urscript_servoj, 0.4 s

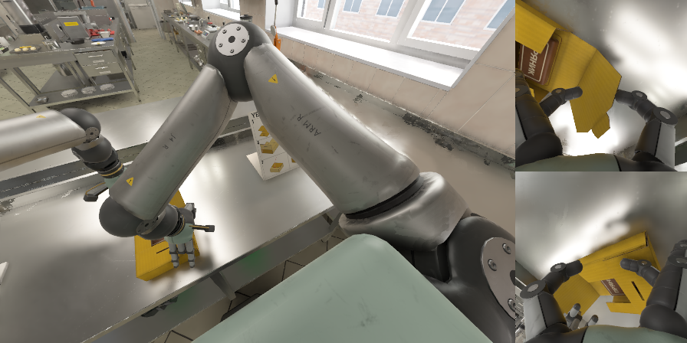R joints 115 -9 -117 112 -67 -2 57, 436 38 70, 33 -11 -94, -82 47 -34, 52, tips 0 -36 132, 23 101 130, 0 34 133, -23 102 129. L joints 105 20 -119 73 -72 23 -12, 618 171 84, -6 -2 -100, 90 43 -6, 44, tips 0 28 129, 23 -103 129, 0 -34 133, -23 -103 129. Torso joints 729. Base. Camera 123 -36 605, 60 -32 -74, -48 -88 0
servoj([2.0086, -0.1554, -2.0490, 1.9568, -1.1694, -0.0336, 0.9894]) # right
rq_move(149) # right
set_thumb([0.000, -0.036, 0.132]) # right
set_index([0.023, 0.101, 0.130]) # right
set_middle([0.000, 0.034, 0.133]) # right
set_ring([-0.023, 0.102, 0.129]) # right
servoj([1.8344, 0.3501, -2.0847, 1.2732, -1.2580, 0.4100, -0.2119]) # left
rq_move(165) # left
set_thumb([0.000, 0.028, 0.129]) # left
set_index([0.023, -0.103, 0.129]) # left
set_middle([0.000, -0.034, 0.133]) # left
set_ring([-0.023, -0.103, 0.129]) # left
set_torso([0.729])
set_base([0.000, 0.000, 0.0000])

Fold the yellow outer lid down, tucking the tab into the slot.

servoj([2.0021, -0.1708, -2.0584, 1.9486, -1.1723, -0.0449, 1.0008]) # right
rq_move(131) # right
set_index([0.023, 0.103, 0.129]) # right
set_middle([0.000, 0.043, 0.137]) # right
set_ring([-0.023, 0.102, 0.130]) # right
servoj([1.7751, 0.1916, -2.1941, 0.9794, -1.2146, 0.5288, -0.3834]) # left
rq_move(163) # left
set_thumb([0.000, 0.030, 0.131]) # left
set_torso([0.728])
set_base([0.000, 0.000, 0.0001])
